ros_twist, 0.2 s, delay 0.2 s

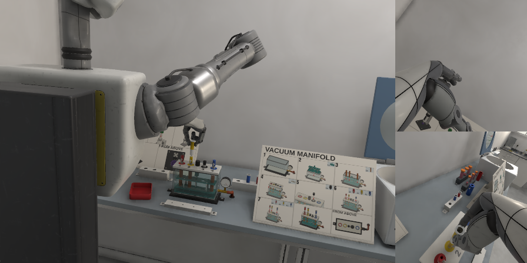R 557 -229 1037, 26 9 -96, 14 -99 -6, 2, tips 16 36 134, 18 61 135, 7 47 73, -11 45 65. L 598 100 1222, 54 -83 -16, -81 -45 -38, 104, tips 9 10 133, 25 -112 135, 7 -113 135, -11 -113 131. Base. Camera -620 -364 1416, 96 10 -27, 12 -99 7

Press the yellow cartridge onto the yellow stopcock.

right_twist: {linear: {x: 0.001, y: -0.001, z: -0.010}, angular: {x: 0.00, y: 0.00, z: 0.00}}
right_gripper: {position: 0.000}
right_thumb: {thumb_x: 0.000, thumb_y: 0.000, thumb_z: 0.000}
right_index: {index_x: 0.000, index_y: 0.000, index_z: 0.000}
right_middle: {middle_x: 0.000, middle_y: 0.003, middle_z: -0.008}
right_ring: {ring_x: 0.000, ring_y: 0.003, ring_z: -0.005}
left_twist: {linear: {x: 0.000, y: 0.000, z: 0.000}, angular: {x: 0.00, y: 0.00, z: 0.00}}
left_gripper: {position: 0.104}
left_thumb: {thumb_x: 0.000, thumb_y: 0.000, thumb_z: 0.000}
left_index: {index_x: 0.000, index_y: 0.000, index_z: 0.000}
left_middle: {middle_x: 0.000, middle_y: 0.000, middle_z: 0.000}
left_ring: {ring_x: 0.000, ring_y: 0.000, ring_z: 0.000}
cmd_vel: {linear: {x: 0.000, y: 0.000}, angular: {z: 0.00}}
